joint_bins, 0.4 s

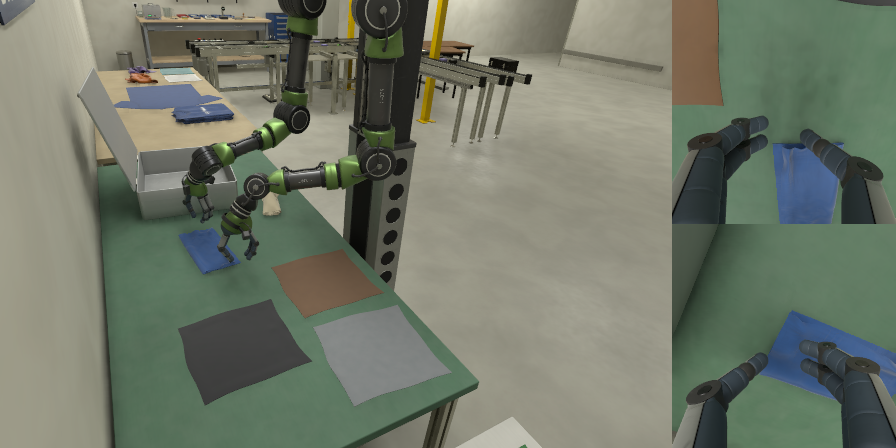R joints -13 1 80 -40 -70 -101, 489 -195 71, 0 0 -100, -56 83 0, 34, tips 0 -26 146, 12 25 147, -12 25 146. L joints -23 -10 92 -20 -45 -149, 431 99 71, 0 0 -100, 100 -2 0, 34, tips 0 26 145, 12 -25 146, -12 -25 147. Torso joints 816. Base. Camera 687 1145 817, -42 -75 -51, -88 47 4

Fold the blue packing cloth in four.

141 126 131 130 136 117 70 128 128 128 128 128 128 128 128 128 128 128 128 128 128 128 71 128 128 128 128 128 128 128 128 128 128 128 148 128
